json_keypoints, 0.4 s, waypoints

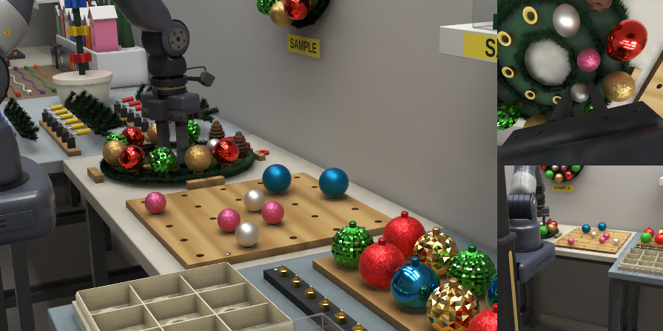R 431 125 30, 0 -1 -100, 49 -87 1, 34. Base. Camera -32 -1342 423, 37 89 -26, 92 -40 -4
{"arm": {"points": [431.0, 125.8, 150.3, 418.2, 148.4, 30.1, 444.4, 101.6, 30.5]}, "base": [0.0, 0.0, 0.000]}

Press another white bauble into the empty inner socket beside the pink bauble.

{"arm": {"points": [431.5, 124.2, 148.1, 414.6, 154.6, 28.2, 448.2, 94.7, 28.0]}, "base": [-0.2, 0.0, 0.000]}
